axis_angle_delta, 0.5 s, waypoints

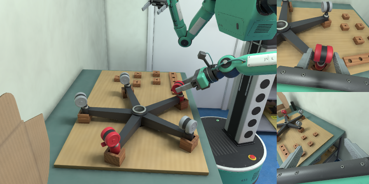R 488 -300 342, 75 49 -46, 57 -82 6, 110. L 518 291 118, 68 -47 -56, -57 -82 0, 54. Base. Camera 883 1048 537, -20 -85 -48, -97 23 1

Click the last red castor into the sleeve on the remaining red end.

right position: -0.1 0.0 0.0; rotation: 0.63 -0.77 0.07 0.1
left position: -0.1 0.1 2.5; rotation: -0.04 0.49 0.87 0.6; gripper: 9.0
base: 0.0 0.0 0.0
